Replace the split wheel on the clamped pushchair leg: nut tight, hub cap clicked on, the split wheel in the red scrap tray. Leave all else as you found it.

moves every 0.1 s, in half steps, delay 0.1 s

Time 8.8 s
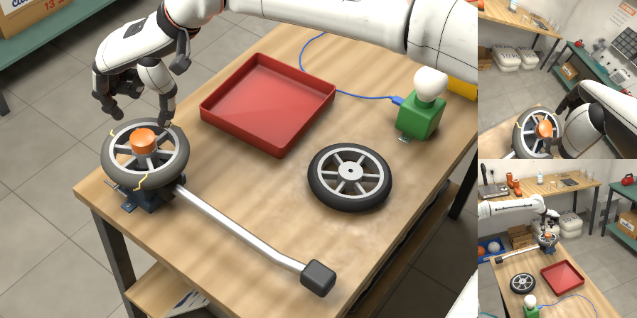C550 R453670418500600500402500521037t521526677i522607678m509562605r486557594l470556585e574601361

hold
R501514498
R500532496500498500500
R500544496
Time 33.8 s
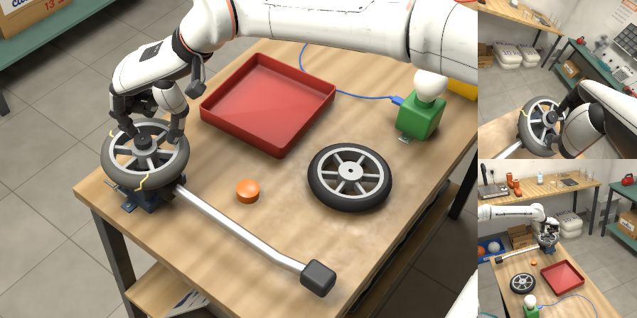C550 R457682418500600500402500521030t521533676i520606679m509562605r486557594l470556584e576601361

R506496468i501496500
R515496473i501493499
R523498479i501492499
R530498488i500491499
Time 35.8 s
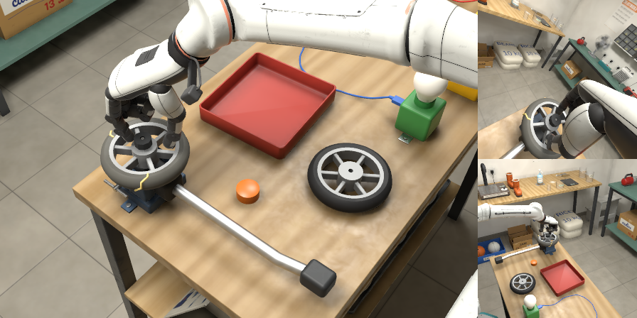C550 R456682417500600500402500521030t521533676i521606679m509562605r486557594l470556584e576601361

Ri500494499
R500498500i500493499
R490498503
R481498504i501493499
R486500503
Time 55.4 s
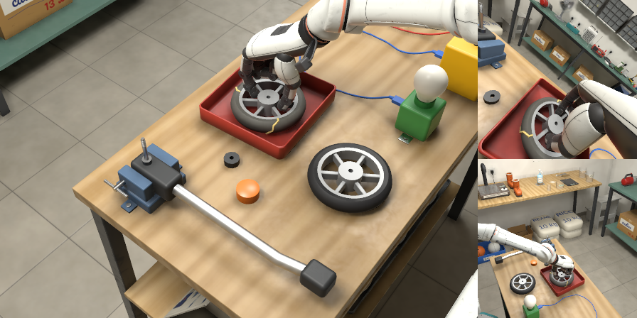C550 R509708469500600500416500554031t522531677i522604678m509563591r486560581l468559573e588601375

Ri500499500m500499510r500498509l501498507
R501494498m500500508r500500506
R501476498i500499500r500500505
R504454495r500500503l501500502
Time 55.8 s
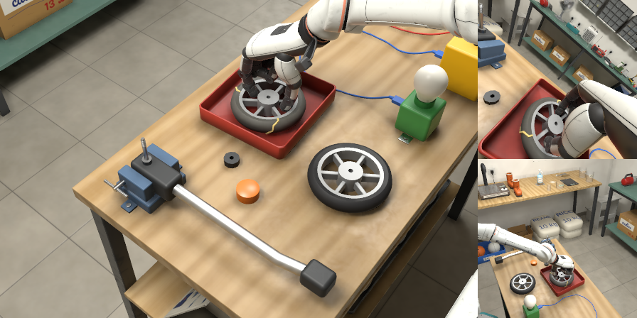C550 R509707469500600500416500554035t522527677i522605678m509561603r486558589l469556581e588601375

R513432484m500500501r500500503l501500502
R525426469i500501500r500500502l501500502
R542444446m500500501r500499502l500500502
R557474425498502499500l500499502
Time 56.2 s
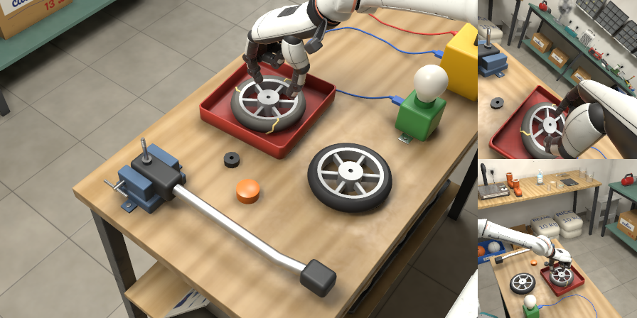C550 R513693464500600501416499555035t522527677i522606678m509562605r486558592l470556583e592598368

R562492417
R563496415
R564500413499502497500l501500500
R563500415
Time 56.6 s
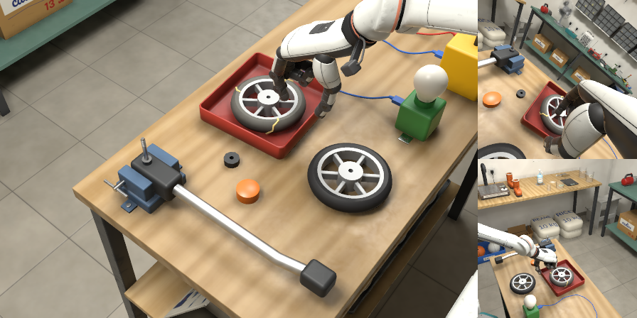C550 R526691446499600501417499556035t522527677i522606678m509562605r486557594l469555585e603592350

R564500413496502499500
R563500415
R561502421
R553506430497500497500
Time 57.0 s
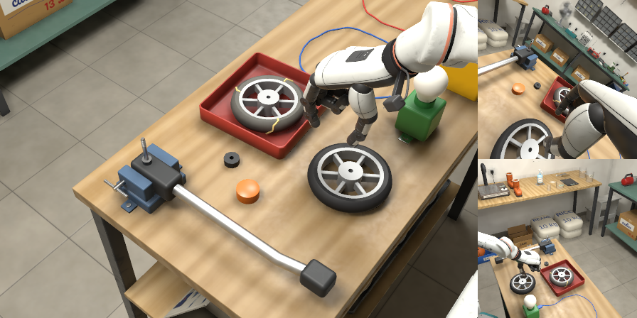C550 R539691428499600501418498557035t522527677i522606678m509562605r486557594l470555585e614592330

R536518452
R518526475
R507520492
hold
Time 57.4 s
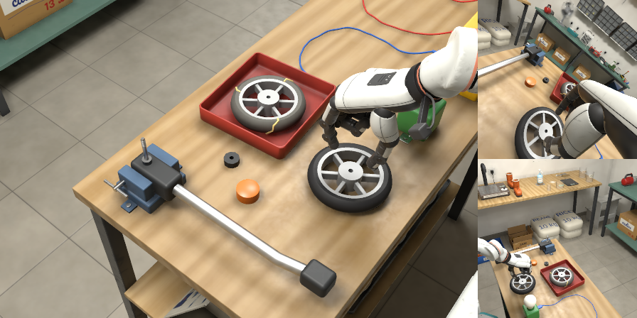C550 R546695419499600501418499557035t522527677i522606678m509562605r486557594l470555585e620595318

hold
hold
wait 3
R502502501
hold
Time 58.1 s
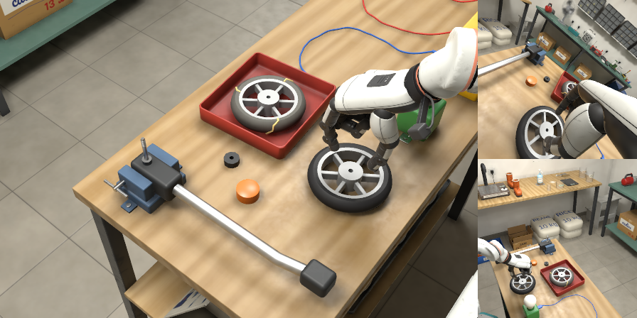C550 R546695419500600500418500557035t522527677i522606678m509562605r486557594l470555585e619594319

R500500500
hold
R499502502
R501516503
R504534501
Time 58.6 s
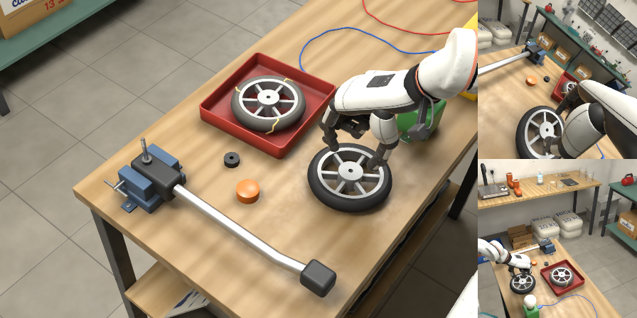C550 R546696419500600500418500557035t522527677i522606678m509562605r486557594l470555585e619594319

R506546502500502500500
R504550501
R502542501
R503528499
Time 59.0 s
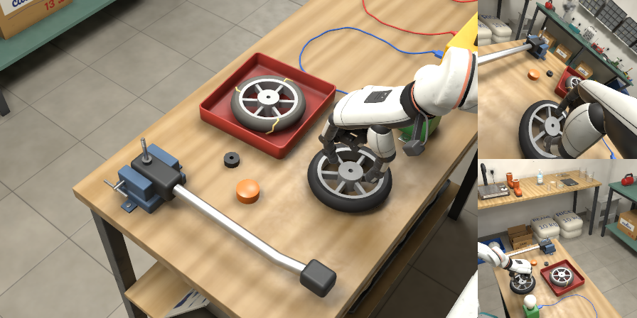C550 R546706420500600500418501558035t522527677i522606678m509562605r486557594l470555585e617593324

R502512501
hold
hold
R501500498t500504500i500496500
Rt500510500i500491500
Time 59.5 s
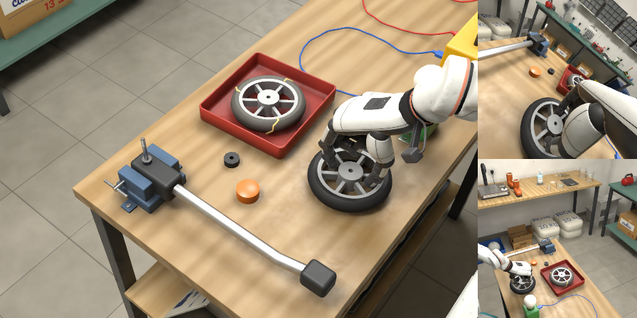C550 R547709420500600500418500558035t522527677i522606678m509562605r486557594l470555585e616593325

Rt500513500i500488500
Rt500504499i500496499
Rt500511497i501488497m500500497r500500497l500501497
Rt502522493i503477493m500499495r500500496l501500496
